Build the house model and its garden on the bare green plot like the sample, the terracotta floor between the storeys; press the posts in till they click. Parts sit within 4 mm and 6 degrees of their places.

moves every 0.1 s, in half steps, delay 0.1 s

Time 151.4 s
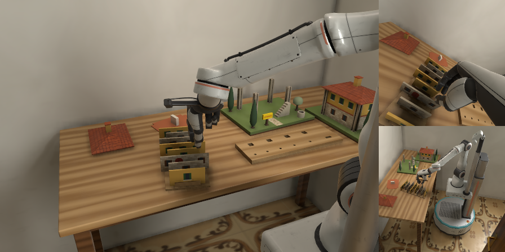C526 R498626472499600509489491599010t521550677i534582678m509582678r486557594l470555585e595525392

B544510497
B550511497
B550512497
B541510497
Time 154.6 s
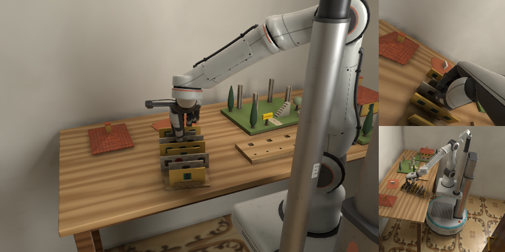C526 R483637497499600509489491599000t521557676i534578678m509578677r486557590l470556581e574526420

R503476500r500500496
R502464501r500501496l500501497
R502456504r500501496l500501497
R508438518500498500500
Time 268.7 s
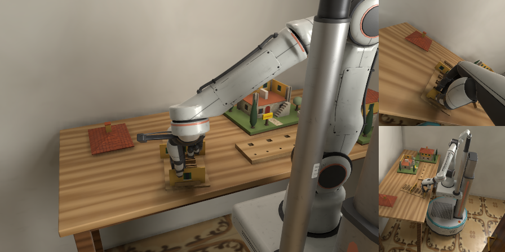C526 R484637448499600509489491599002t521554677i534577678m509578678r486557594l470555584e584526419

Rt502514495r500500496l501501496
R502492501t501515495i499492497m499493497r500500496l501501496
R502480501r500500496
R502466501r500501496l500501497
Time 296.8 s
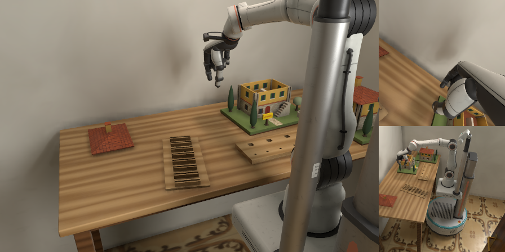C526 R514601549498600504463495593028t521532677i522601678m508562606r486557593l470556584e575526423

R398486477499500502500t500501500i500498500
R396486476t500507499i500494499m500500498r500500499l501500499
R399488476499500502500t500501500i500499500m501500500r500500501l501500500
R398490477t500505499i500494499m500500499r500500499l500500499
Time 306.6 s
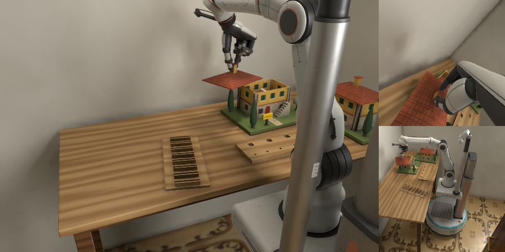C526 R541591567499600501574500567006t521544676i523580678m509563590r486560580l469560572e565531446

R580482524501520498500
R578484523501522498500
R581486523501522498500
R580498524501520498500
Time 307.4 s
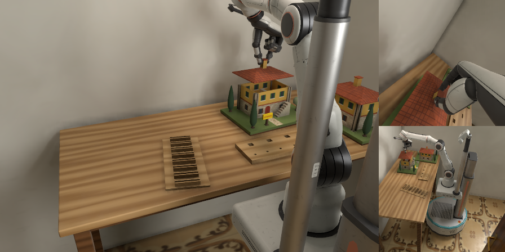C526 R574592577499600500591501542006t521544676i523580678m509563590r486560580l469560572e569535457

R503526500
R500510497
hold
hold
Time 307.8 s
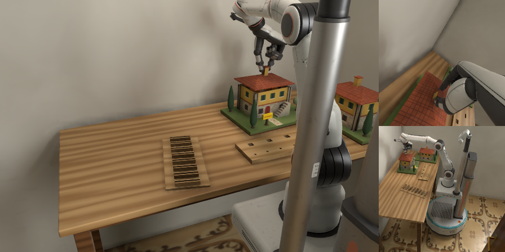C526 R575599578500600500591500541006t521544676i523580678m509563590r486560580l469560572e569535458

hold
hold
hold
hold
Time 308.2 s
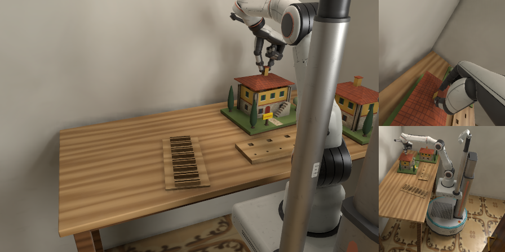C526 R575599578500600501591500541006t521544676i523580678m509563590r486560580l469560572e569535458

R498496499
hold
R500496497
hold
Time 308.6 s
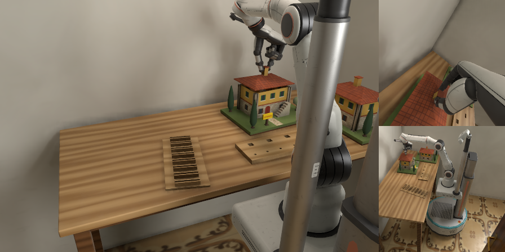C526 R575599578500600501591500541006t521544676i523580678m509563590r486560580l469560572e569535458

Rt502515496i502487496m500501499r499501499
Rl501499502
hold
hold
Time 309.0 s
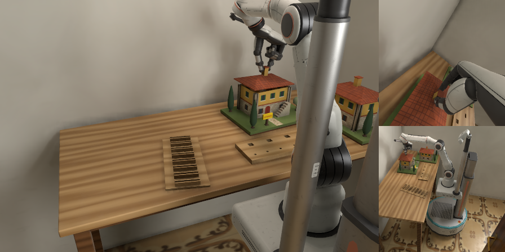C526 R575599578500600501591500541006t521545676i523581678m509564589r485561579l469559572e569535458

Rl501499501
Rl501499501
hold
hold
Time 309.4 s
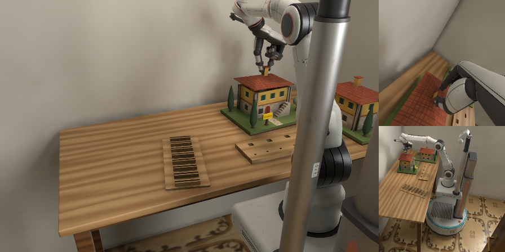C526 R575599578500600501591500541006t521545676i523581678m509564589r485561580l469558574e569535458

hold
hold
hold
R501496498501500498500
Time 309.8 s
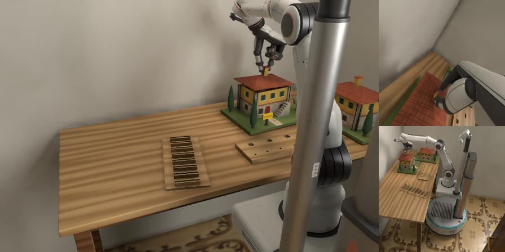C526 R575599578500600501591500541006t521545676i523581678m509564589r485561580l469558574e569535458

R501496498501502496500
R503498497502502494500
R501500498502502494500
R500504497
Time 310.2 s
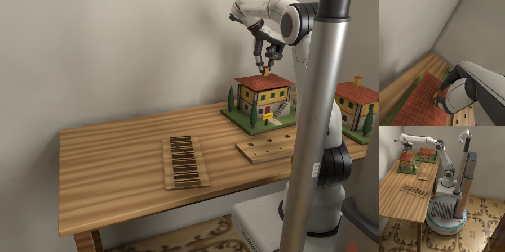C526 R575599578503600502592497540006t521545676i523581678m509564589r485561580l469558574e569535458

R500506497501502498500
R503506497
R503504497
R501504498
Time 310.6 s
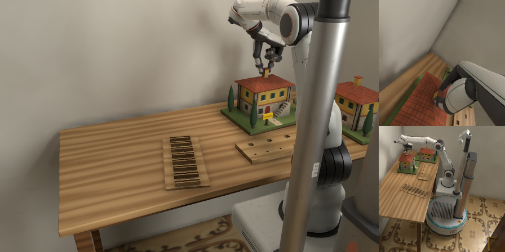C526 R576601578505600503592495539006t521545676i523581678m509564589r485561580l469558574e568535458

R501504498
R501504498
hold
R500498497
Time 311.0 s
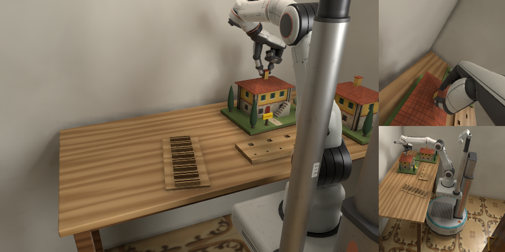C526 R576603578505600503592495539006t521545676i523581678m509564589r485561580l469558574e568535458

hold
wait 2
R501498498t501507498i501493498l500499501
Rt500499500i500499500l500500501
Ri500501500l500501500
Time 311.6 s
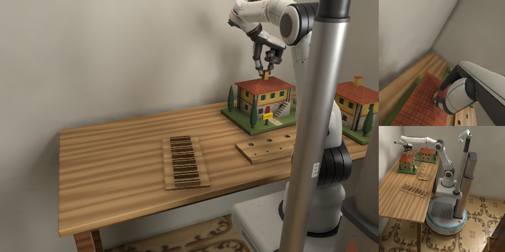C526 R576604578505600503592495539008t521544676i523581679m509564589r485561580l468557574e568535458

Rt500499500i500502500l501501500
Rt500499500i500502500l501500500
Rt500498500i499503500
Rt501491500i499512500m500497504r500498505l501498503
Rt501487500i499517499m500499505l501498504
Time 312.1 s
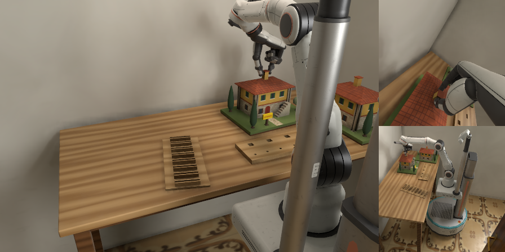C526 R576603578505600503592495539012t521541676i522584679m509564589r485561579l468558574e568535458

Rt500488500i499516499m500498511r501496506l502497505
Rt500495500m500500507r500499508l501499506
Rt500501500i500503500r500499506l501500505
Rt500502500m500500503r500500506l500501504
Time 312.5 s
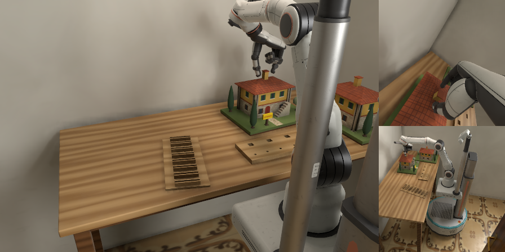C526 R576603578505600503592495539032t521529676i521602678m509562599r486557589l469555581e568535458

Rr500500503l501500502
Rm499500503r500500503l501500502
Rm499500503
Rm500500503
R501488498m500500503
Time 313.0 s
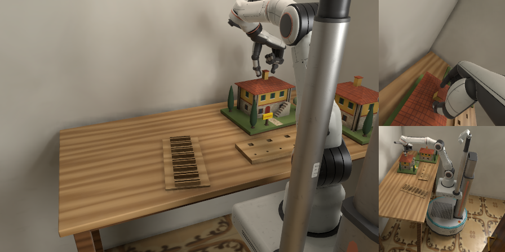C526 R576604578505600503592495539030t521531676i522602678m509562603r486557594l470555585e568535458

R501474498
R500460497
R500450497
R502446494
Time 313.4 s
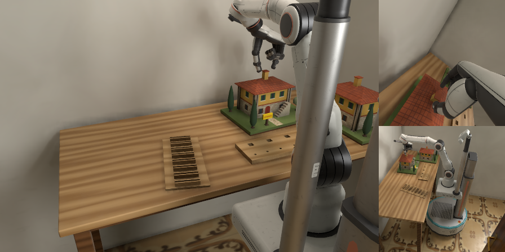C526 R576597578505600503592495539030t521531676i522602678m509561605r486557594l470555585e568535458

R505440491
R510438477
R517442454
R524450433
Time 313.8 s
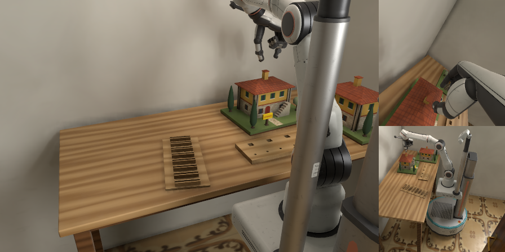C526 R577585574505600503592495539030t521531676i522602678m509561605r486557594l470555585e569534456

R526464425
R525478426
R524488433
R521492446
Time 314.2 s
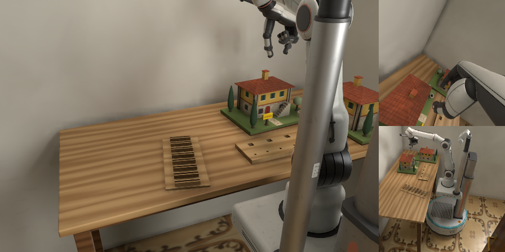C526 R582578559504600504592495539030t521531676i522602678m509561605r486557594l470555585e573528440

R513496464
R507498480
R502500491
hold
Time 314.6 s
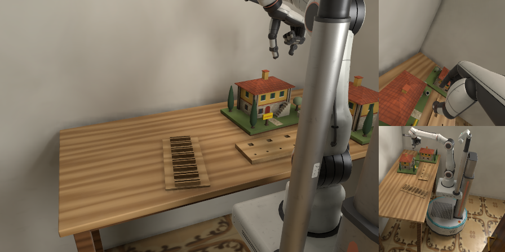C526 R585577552504600503592495539030t521531676i522602678m509561605r486557594l470555585e575526432

R501500498
hold
hold
hold
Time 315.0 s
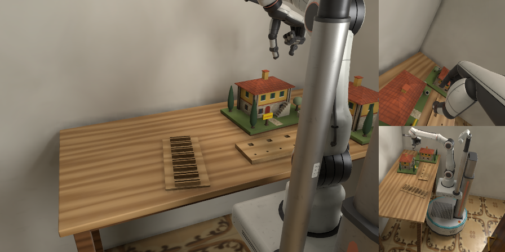C526 R585577552505600503592495539030t521531676i522602678m509561605r486557594l470555585e575526432

hold
hold
hold
hold
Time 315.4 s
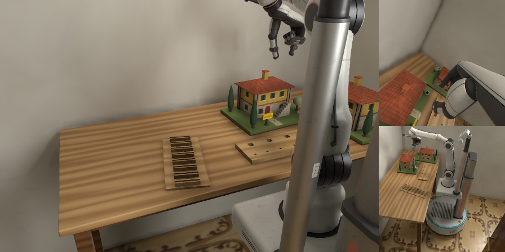C526 R585577552505600503592495539030t521531676i522602678m509561605r486557594l470555585e574526432

done
